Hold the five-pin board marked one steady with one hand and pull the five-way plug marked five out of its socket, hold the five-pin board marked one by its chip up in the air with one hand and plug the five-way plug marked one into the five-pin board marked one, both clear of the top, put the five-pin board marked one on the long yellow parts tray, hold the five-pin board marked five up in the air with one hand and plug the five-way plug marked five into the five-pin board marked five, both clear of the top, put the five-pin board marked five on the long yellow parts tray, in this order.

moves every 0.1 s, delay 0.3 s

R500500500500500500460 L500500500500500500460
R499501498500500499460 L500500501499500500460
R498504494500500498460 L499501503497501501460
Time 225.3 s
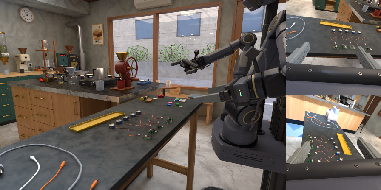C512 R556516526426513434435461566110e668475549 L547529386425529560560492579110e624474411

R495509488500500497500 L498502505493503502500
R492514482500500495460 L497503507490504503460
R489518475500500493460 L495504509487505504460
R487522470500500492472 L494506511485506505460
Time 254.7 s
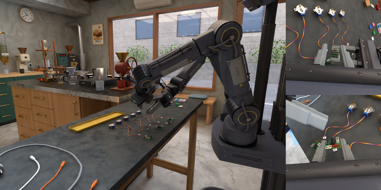C512 R510567462432556453465532588031e601484525 L502557460499570571564446554029e573480413

R530501524500497493500 L512510511487490493500
R531502525500497493500 L511510511487490494500
R530502524499498494500 L511510511486491494500
R528501524499498494500 L511510511486491494500
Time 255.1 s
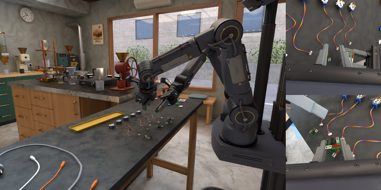C512 R523568473440562450466537586031e606483544 L506562465501583556550452572024e575478417

R522501518499498495500 L510509510489491496500e501497519
R517501514499498496500 L509508508491492497500e504495530
R514500511500498497500 L508507507492494497500e507494542
R512500509500499498500 L508507508491493497500e511495556
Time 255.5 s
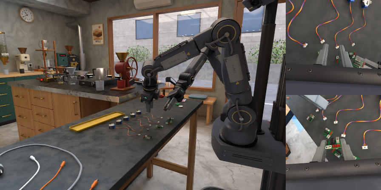C512 R535569483447567447466540585031e612487562 L510566470502592538535464586024e575477423

R510500507500499498500 L509508509488491497500e515500569
R507500505 L510508509487490498500e518507575
L510509510487490499500e521517581
L510510510488490499500e520526578
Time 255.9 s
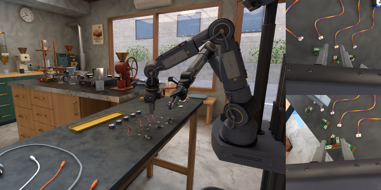C512 R540569488451568446466542584031e616489569 L514570473503597525523475594024e580475446

L509512508489491499500e516532568
L506514505492493499500e510529550
L504515503495496500500e503521531
L503513501497498500500e500514518
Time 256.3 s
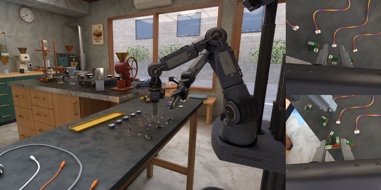C512 R541569489452569446466542584031e616489570 L518575478503600507507493599024e588485479

L502509500e499510511
L501506499e498507506
hold
hold
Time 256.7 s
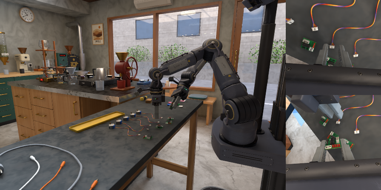C512 R541569489452569446466542584031e616489570 L519581479503600500502500600024e589492489

hold
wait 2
R500500498 L500500499
hold
hold
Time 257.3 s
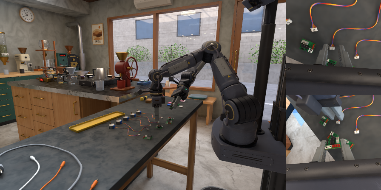C512 R541569489452569446466542584031e616489570 L519582479503600500502500600024e589493489

hold
L501502499e499504504
L501505498500499500500e499507508
L502507498e498509509
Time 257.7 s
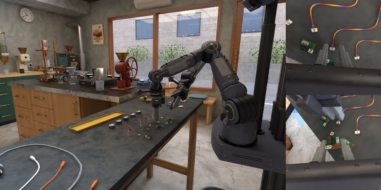C512 R541570489452569446466542584031e616489569 L519582479503600500502500600024e589493489

L502508498e498509509
L501507499e498507506
L501505500
L501502499
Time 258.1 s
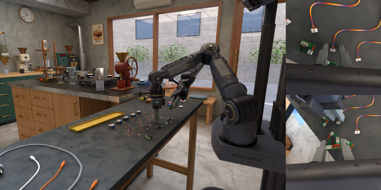C512 R541570489452569446466542584031e616489569 L520585478503600500501500600024e589496493

hold
L501499499500499500485
hold
L501500500500500500500
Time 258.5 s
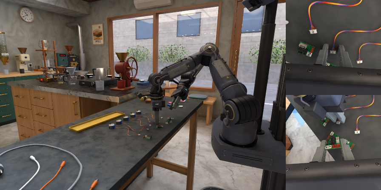C512 R541570489452569446466542584031e616489569 L520586478503600500501500600024e588497493

hold
hold
L500499499
hold
